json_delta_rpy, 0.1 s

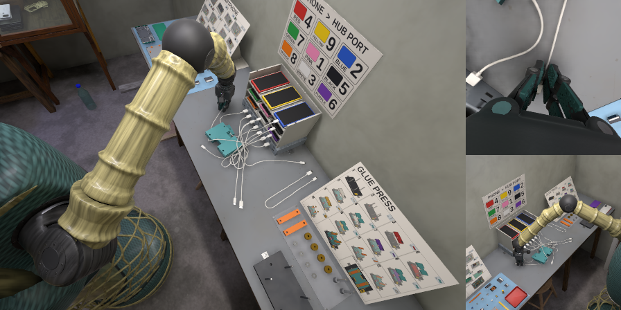R 853 -70 18, 3 0 -100, -13 99 0, 12. Base. Camera 191 -501 943, 44 21 -87, 59 -80 10

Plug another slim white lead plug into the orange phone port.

{"arm": {"grip": 0.00}}
